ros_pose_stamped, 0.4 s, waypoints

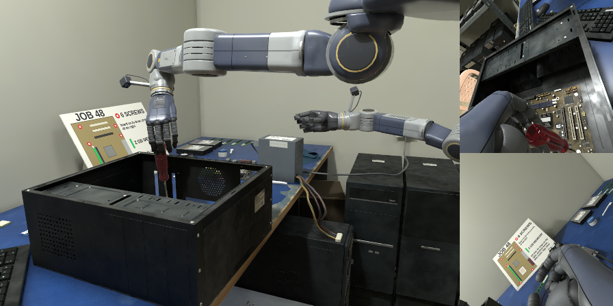R 596 -28 226, -12 99 -5, 99 12 1, 8, tips 18 31 106, 18 63 108, 7 44 74, -10 40 66, -21 39 60. L 527 470 198, 9 -10 -99, 91 -41 12, 23, tips 15 -29 124, 21 -68 125, 4 -66 125, -13 -62 121, -28 -65 109. Base. Camera -417 693 411, 88 -40 -24, -42 -91 -2
right_pose: {position: {x: 0.5960, y: -0.0284, z: 0.2260}, orientation: {x: -0.478, y: -0.543, z: -0.461, w: 0.513}}
right_gripper: {position: 0.0079}
right_thumb: {thumb_x: 0.0177, thumb_y: 0.0306, thumb_z: 0.1060}
right_index: {index_x: 0.0180, index_y: 0.0634, index_z: 0.1081}
right_middle: {middle_x: 0.0067, middle_y: 0.0437, middle_z: 0.0737}
right_ring: {ring_x: -0.0097, ring_y: 0.0402, ring_z: 0.0659}
right_little: {little_x: -0.0212, little_y: 0.0393, little_z: 0.0596}
left_pose: {position: {x: 0.5273, y: 0.4695, z: 0.1983}, orientation: {x: 0.838, y: 0.541, z: 0.010, w: 0.068}}
left_gripper: {position: 0.0228}
left_thumb: {thumb_x: 0.0154, thumb_y: -0.0291, thumb_z: 0.1241}
left_index: {index_x: 0.0209, index_y: -0.0682, index_z: 0.1249}
left_middle: {middle_x: 0.0041, middle_y: -0.0657, middle_z: 0.1249}
left_ring: {ring_x: -0.0129, ring_y: -0.0622, ring_z: 0.1214}
left_little: {little_x: -0.0279, little_y: -0.0650, little_z: 0.1089}
base: {forward: 0.0000, left: 0.0000, turn_left: 0.000}

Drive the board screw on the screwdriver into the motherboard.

right_pose: {position: {x: 0.5953, y: -0.0284, z: 0.2264}, orientation: {x: -0.478, y: -0.543, z: -0.462, w: 0.513}}
right_thumb: {thumb_x: 0.0178, thumb_y: 0.0300, thumb_z: 0.1060}
right_index: {index_x: 0.0179, index_y: 0.0634, index_z: 0.1080}
right_middle: {middle_x: 0.0067, middle_y: 0.0437, middle_z: 0.0739}
right_ring: {ring_x: -0.0097, ring_y: 0.0404, ring_z: 0.0658}
right_little: {little_x: -0.0211, little_y: 0.0395, little_z: 0.0600}
left_pose: {position: {x: 0.5276, y: 0.4689, z: 0.1890}, orientation: {x: 0.833, y: 0.548, z: 0.008, w: 0.070}}
left_gripper: {position: 0.0075}
left_thumb: {thumb_x: 0.0197, thumb_y: -0.0662, thumb_z: 0.1070}
left_index: {index_x: 0.0200, index_y: -0.0421, index_z: 0.1145}
left_middle: {middle_x: 0.0042, middle_y: -0.0526, middle_z: 0.1192}
left_ring: {ring_x: -0.0129, ring_y: -0.0626, ring_z: 0.1214}
left_little: {little_x: -0.0278, little_y: -0.0656, little_z: 0.1089}
base: {forward: -0.0002, left: -0.0001, turn_left: 0.000}
